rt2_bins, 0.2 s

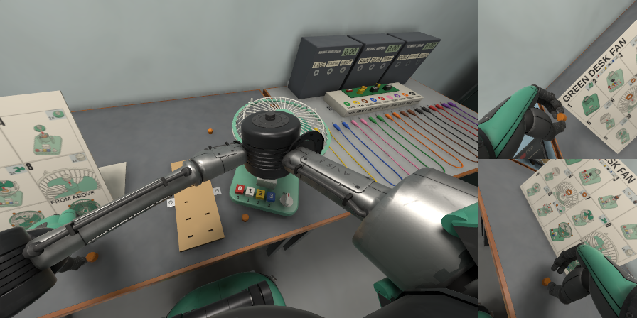R 306 239 54, 1 0 -100, 80 60 0, 22, tips 15 29 124, 24 65 125, 6 67 125, -10 40 65, -21 39 59. L 451 615 296, 0 1 -100, -99 16 0, 10, tips 15 -34 124, 24 -61 125, 7 -57 125, -10 -43 58, -22 -41 53. Base. Camera 153 -24 446, 59 -23 -77, -30 -95 5

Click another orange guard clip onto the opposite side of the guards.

0 128 128 128 128 128 128 184 128 126 129 128 129 129 128 128 128 128 128 128 128 129 129 117 98 147 128 128 130 255 128 128 128 128 128 128 128 128 128 128 128 128 128 128 128 128 128 128
